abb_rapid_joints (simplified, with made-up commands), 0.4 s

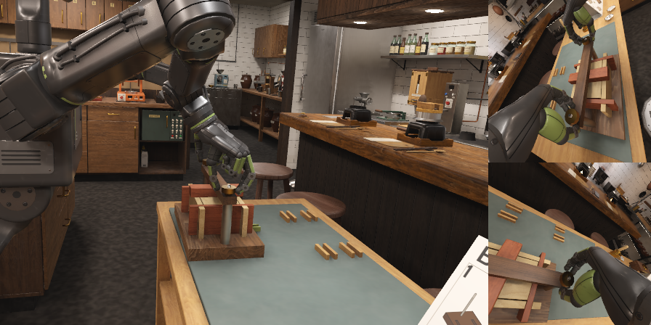R joints 124 31 -120 131 71 -79 120, 410 -121 173, -1 0 -100, 94 -33 -1, 33, tips 16 23 124, 24 71 126, 6 71 125, -10 43 56, -22 42 51. L joints 112 57 -111 122 94 -46 8, 418 135 172, -1 1 -100, -56 83 1, 34, tips 14 -22 124, 24 -70 126, 6 -72 126, -10 -43 56, -22 -42 51. Torso joints 425. Base. Camera 179 -949 422, 29 93 -22, 96 -29 7
T_ROB_R: MoveAbsJ [124.4,30.6,-120.2,130.8,71.3,-78.8,119.8], v10, fine, tool0;
T_ROB_R: g_MoveTo 33.0;
T_ROB_R: Set_thumb [15.5,23.0,124.0];
T_ROB_R: Set_index [24.3,71.4,125.6];
T_ROB_R: Set_middle [5.5,70.5,125.3];
T_ROB_R: Set_ring [-9.7,42.6,55.6];
T_ROB_R: Set_little [-22.0,41.5,51.1];
T_ROB_L: MoveAbsJ [112.1,57.0,-111.0,121.9,93.7,-45.7,8.5], v10, fine, tool0;
T_ROB_L: g_MoveTo 33.9;
T_ROB_L: Set_thumb [14.3,-22.1,124.3];
T_ROB_L: Set_index [24.4,-70.3,125.8];
T_ROB_L: Set_middle [6.3,-71.8,125.8];
T_ROB_L: Set_ring [-10.0,-42.9,56.1];
T_ROB_L: Set_little [-21.8,-41.5,51.3];
Set_torso [425.2];
Set_base [0.0,0.0,0.0];

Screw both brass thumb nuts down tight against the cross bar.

T_ROB_R: MoveAbsJ [125.3,45.2,-123.9,133.4,63.9,-55.8,80.6], v150, fine, tool0;
T_ROB_R: g_MoveTo 34.3;
T_ROB_R: Set_thumb [15.7,22.7,123.9];
T_ROB_R: Set_index [24.2,71.4,125.6];
T_ROB_R: Set_middle [5.5,71.6,125.4];
T_ROB_R: Set_ring [-9.7,41.1,61.7];
T_ROB_R: Set_little [-21.7,40.0,55.4];
T_ROB_L: MoveAbsJ [112.6,51.7,-109.9,131.5,64.7,-62.8,69.3], v100, fine, tool0;
T_ROB_L: g_MoveTo 35.1;
T_ROB_L: Set_thumb [15.3,-22.2,124.3];
T_ROB_L: Set_index [24.4,-72.3,125.9];
T_ROB_L: Set_middle [6.3,-71.9,124.8];
T_ROB_L: Set_ring [-10.0,-41.0,61.7];
T_ROB_L: Set_little [-21.5,-40.0,55.7];
Set_torso [426.4];
